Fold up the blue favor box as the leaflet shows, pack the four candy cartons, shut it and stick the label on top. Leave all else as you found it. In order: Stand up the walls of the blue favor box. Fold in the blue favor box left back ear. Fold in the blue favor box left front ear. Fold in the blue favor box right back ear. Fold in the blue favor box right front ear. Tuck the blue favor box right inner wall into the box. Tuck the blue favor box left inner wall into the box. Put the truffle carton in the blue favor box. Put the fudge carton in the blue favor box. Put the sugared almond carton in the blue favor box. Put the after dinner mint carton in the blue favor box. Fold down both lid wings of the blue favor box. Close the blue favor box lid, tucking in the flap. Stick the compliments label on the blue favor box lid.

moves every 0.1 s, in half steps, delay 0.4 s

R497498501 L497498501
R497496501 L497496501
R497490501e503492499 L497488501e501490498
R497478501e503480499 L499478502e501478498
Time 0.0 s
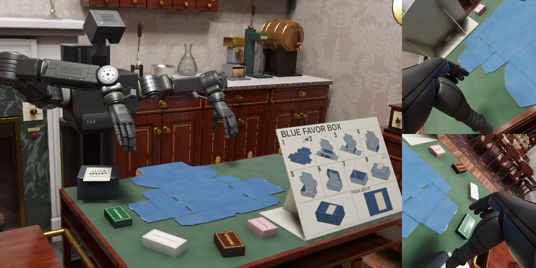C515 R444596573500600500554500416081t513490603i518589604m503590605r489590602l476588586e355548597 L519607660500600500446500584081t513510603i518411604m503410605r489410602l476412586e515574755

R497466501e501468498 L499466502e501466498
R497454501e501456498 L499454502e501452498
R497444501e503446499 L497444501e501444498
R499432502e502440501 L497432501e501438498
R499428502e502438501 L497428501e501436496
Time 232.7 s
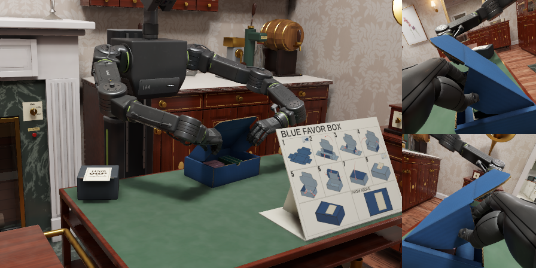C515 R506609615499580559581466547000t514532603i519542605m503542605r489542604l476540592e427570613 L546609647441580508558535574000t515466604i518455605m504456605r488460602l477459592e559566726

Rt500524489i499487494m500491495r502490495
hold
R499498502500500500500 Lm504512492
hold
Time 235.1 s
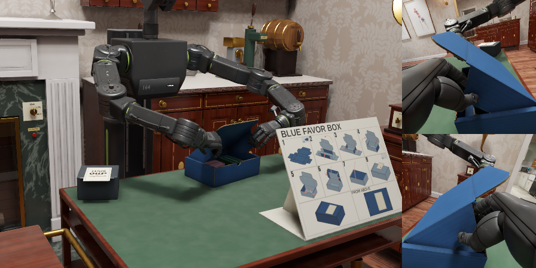C515 R506611614499579562586469541013t513525604i521551606m502550605r489551604l477548592e426571613 L547612647439579507551532580000t513466604i517456605m505455604r492463600l477459592e560567727

Ri499500500 Lm502514491
hold
R498492496496502495500
R497478483486504485500 Lt495478489m500513492
R486462464474504475500
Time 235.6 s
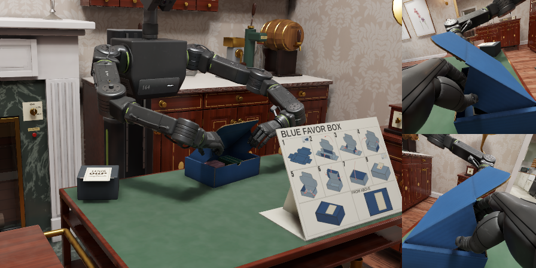C515 R506611614499579562586469541027t513520605i518559606m504559605r490559602l477560592e426571614 L546612647439579507551532580000t513466604i517456605m502455604r491461600l477459592e560567727

R467450443461502465500
R454438426451502461500 Lr500501499
R453422421444502466500
R462404425436504470500i500488498e426440480 Lt496481490i499519491m500515490
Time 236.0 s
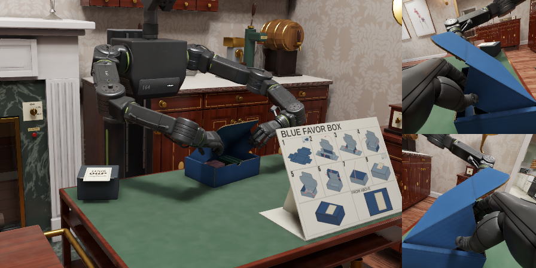C515 R506610613501580560585468541027t513520605i518559606m504559605r490559602l477560592e425571613 L547612647439579507551532580000t513466604i517456605m505455604r491461600l477459592e560567727

R484396450433506478500i500494499e438430484
R507404490430510485500i500499500e448432488
R523422540428512489500e454440492 Lt497479490r500500501
R537444587429512490500e466448496
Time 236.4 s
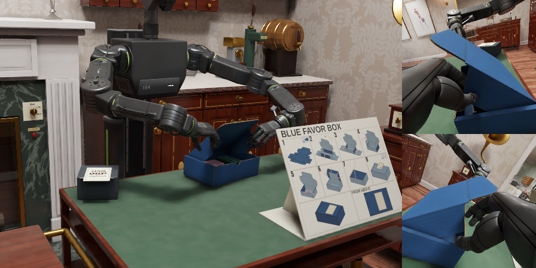C515 R502602602518590540580463548029t513520605i518563606m504560606r490559602l477560592e414566610 L546612647439579507551532580000t512464603i517454606m504454605r490460600l477459592e560567727

R547462618433510488500e491446496
R562476631445508488500
R582488627462504491500
R597500616479502492500
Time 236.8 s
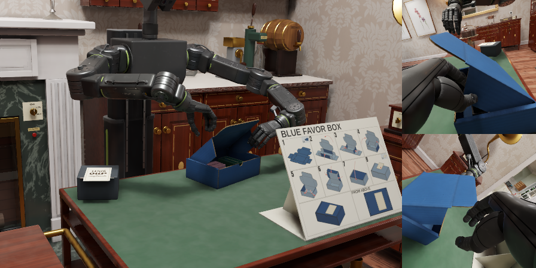C515 R501588596527596503579476556027t513520605i518558606m504559606r490559602l477560592e404556608 L547612647439579507551532580000t512465603i517455605m503455604r490461600l477459592e560567727

R609510602491500496500
R600522577
R578530542
R550532513
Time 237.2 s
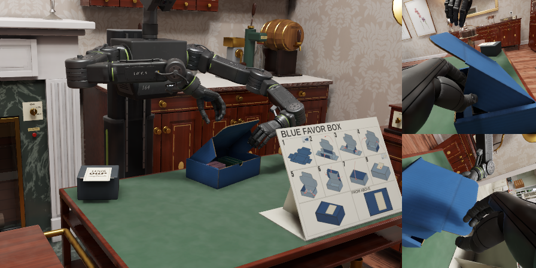C515 R510583613531591471581491557027t513520605i518558606m504559605r490559602l477560592e405548607 L547612647439579507551532580000t512465603i517455605m503455604r490461600l477459592e560567727

hold
R509512494
hold
Lt498478490m501515491
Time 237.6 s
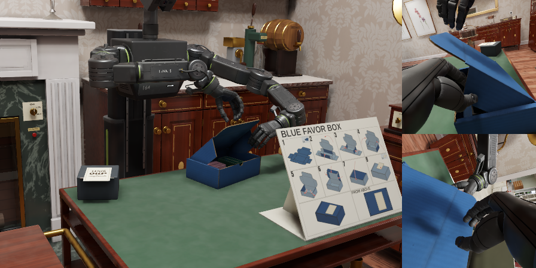C515 R526585626532589467581492558027t513520605i518558606m504559605r490559602l477560592e422549609 L547612647439579507551532580000t512465603i517455605m503455604r490461600l477459592e560567727

hold
hold
R494500501 L496500502 B501500501
R486500503500502500500 L487500501498502499500 B503500504
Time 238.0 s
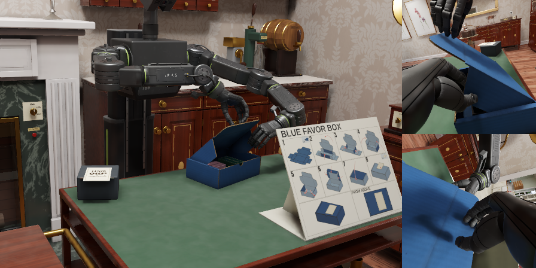C515 R530588626532589467581492558027t513520605i518558606m504559605r490559602l477560592e425550609 L547612647439579507551532580000t512465603i517455605m503455604r490461600l477459592e560567727

R476500503500504500500 L478500500498504499500 B507500508
R466500503500506500500 L470500498500506500500 B510500512
R459500503500506500500 L462502498499506502500 B512500514
R456500501500506500500 L461500497499506502500t498478489m501515490r500499501 B513500514
R456498504500506500500 L461500500497506501500 B512499513
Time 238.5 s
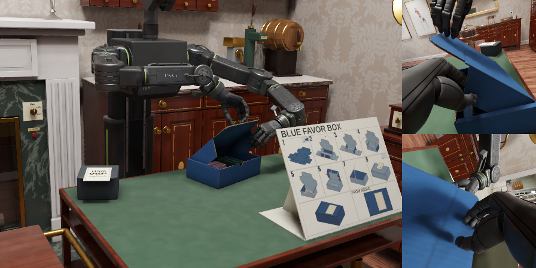C515 R530588626532589467581492558027t513520605i518558606m504559605r490559602l477560592e426551609 L547612647439579507550532580000t513465604i517455605m504456604r490462600l477459592e560567727

R464498502500506500500e472496495 L470498498 B509499510
R474498502e481494496 L476498500498504499500 B505500506
R483498503
Lt498481491i499516493
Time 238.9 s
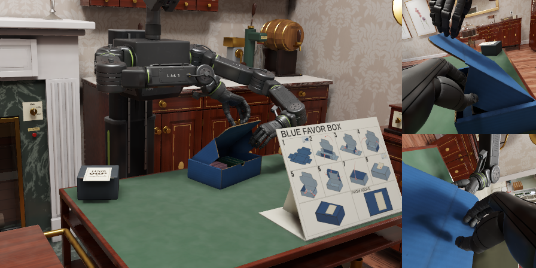C515 R531588626533589467581492558027t513520605i518558606m504559605r490559602l477560592e428551604 L548612647439579507550532580000t513465604i517455605m504456604r490462601l477459592e563567728

Lt498479490i499517492
Lt499478489i499518491m502515489
hold
hold
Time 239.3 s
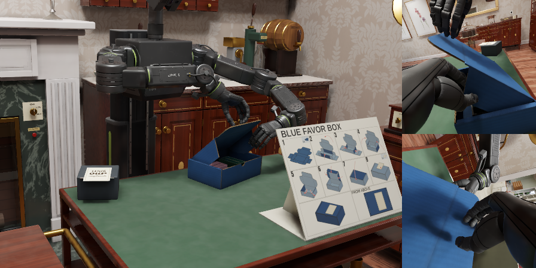C515 R530588626533589467581492558027t513520605i518558606m504559605r490559602l477560592e428550601 L547612647439579507551532580000t513466604i517456605m503456604r490461601l477459592e565567729

hold
R513500495502486501500 L499498502500500500500t499488495i500509496m501508495
R527502489502474501500 Lt500500501i499500500m500501500
R528504488503476502500 Lt500501500i500499500m500499500r500499500l500499500
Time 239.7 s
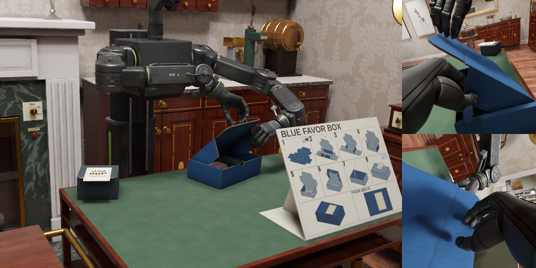C515 R530588626533589467581492558027t513520605i518558606m504559605r490559602l477560592e428550601 L547612647439579507551532580000t513466604i517456605m503456604r490461601l477459592e564567729

R520504492 Lt500502500i499499500m500499500r500498500l500498500
R509504494502494501500 Lt500502499i500499499m500498499r500497500l500497500
R502502497502498501500 L498498499t499502499i500498499m500498499r500496500l500496500
Rm499502501 L511494488497500498500t499509500i500488500m500491500r499481503l500488500
L525492478495500494500t500514501i500483500m500486501r499476502l500481500
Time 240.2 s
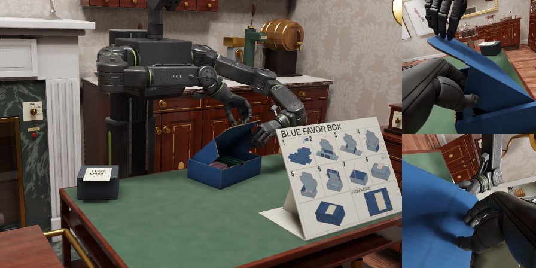C515 R533589625535589471575492565026t513520605i518558606m504558605r490559602l477560592e430550601 L547612647439579507551532580001t513468605i517454606m503454605r490461601l477459592e564567729

R500500500m499502501 L547486481487500486500t500518501i500482500m500486501r500477500l499482501
L561480496482500477500t500519500i500484500m500486501r500484499l500481500
L568472532471496468500t500519500i501484500m500481501r500484500l500484499
R502502501502500501500 L558464567463490462500t500518500i501483500m500479501r500483500l500482495e529470615
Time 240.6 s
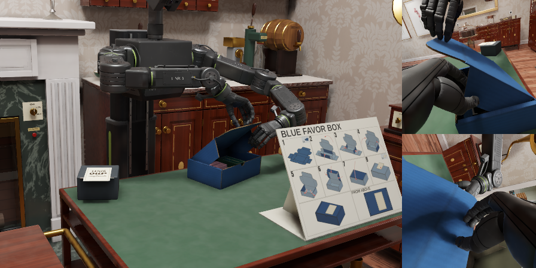C515 R534589624535590473574492567026t513520605i518558606m504558605r490559602l477560592e431550601 L547612647439579507551532580008t513471604i517450605m503451604r490455601l477453592e564567728

R507510497505500506500 L521464592459474464500t500517499i500486500m500480500r500485500l501488495
R514520490511500512500 L475468602459460474500
R525538478518500520500 L434472603461450483500i500495499r500494500l500494497
R532554468524500529500m500502501 L410474598461444490500r500496500
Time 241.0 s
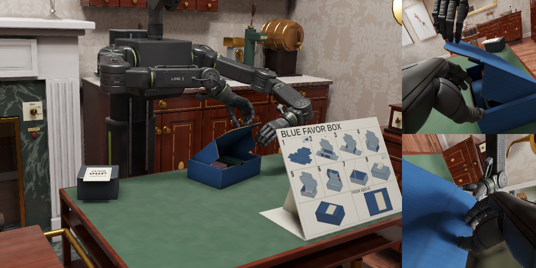C515 R534589624535590473574492567026t513520605i518558606m503558605r490559602l477560592e431550601 L556609645447585500554534577051t512493605i517428605m503431605r490429602l476428592e565565728

R538574463531500536500 L396476591461442493500r500497500l499495497
R540586464536500540500m501502500 L388482578463444494500l499497498
R532584471532500534500 L393494542473454496500
R524576480525500524500 L399506505484464499500e503470502
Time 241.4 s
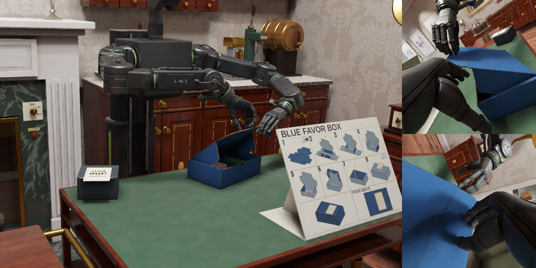C515 R536592623530593478574492567026t513520605i518558606m503558605r490559602l477560592e434551602 L557605659465590473547542578081t512509604i517413605m503412606r490414602l478418589e567562757

R516566484515500517500 L408516471491474499500e530474443
R509562487508502510500 L408528443498480499500e546482388
R506556492m500499500 L406540428504484498500
R502550497 L403546416507486497500
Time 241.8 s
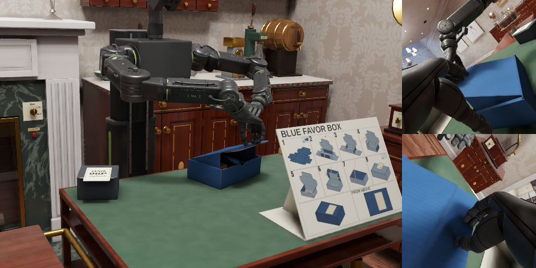C515 R542604617510599495575495566027t513520605i518558606m504559605r490559602l477560592e447558608 L542602670481583448525555579081t512510603i518412605m503411605r490411602l477416588e561558782

R501542498500500500500 L400548409509486497500
R498530499 L400550406509486497500
L401550407508486498500
L419552420506488499500
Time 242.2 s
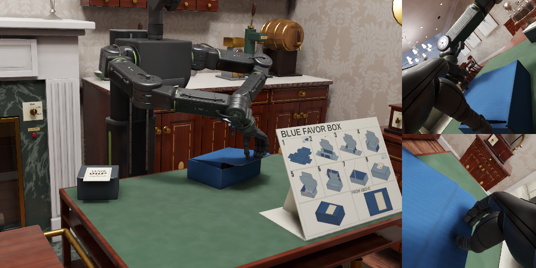C515 R544615615503600502576497565027t513520605i518558606m504560605r490559602l477560592e455563613 L528606663488581443515559580081t512510603i518412605m503411605r490411602l477416588e566555769

L441556437503490499500
L470556459
Rt498500500 L490552476
L499536487
